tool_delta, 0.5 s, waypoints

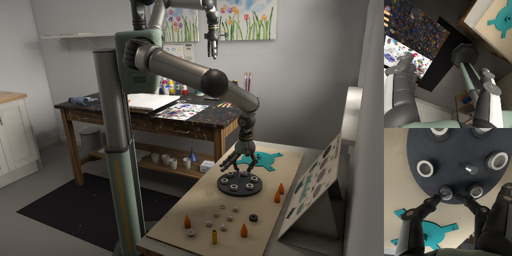R 205 634 1196, -4 100 0, -100 -4 -2, 28, tips 0 -24 145, 23 101 130, 0 22 147, -23 101 131. L 124 180 1824, 0 100 0, 2 0 -100, 126, tips 0 76 145, 23 -74 147, 0 -74 147, -23 -74 147. Base. Camera 1491, -2 33 94, 100 5 0

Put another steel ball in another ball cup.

R515507454500501502502t500499500i500503497m500500500r500502498 L500500500500500500500 B500500500
